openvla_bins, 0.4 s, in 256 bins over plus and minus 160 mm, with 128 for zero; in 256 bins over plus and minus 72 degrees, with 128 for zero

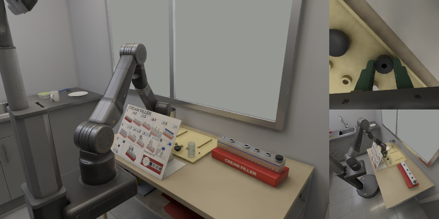R 1 211 1369, 3 95 32, -99 7 -12, 30. Base. Camera 665, -2 -95 -32

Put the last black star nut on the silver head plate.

128 121 126 128 128 128 47 128 128 128
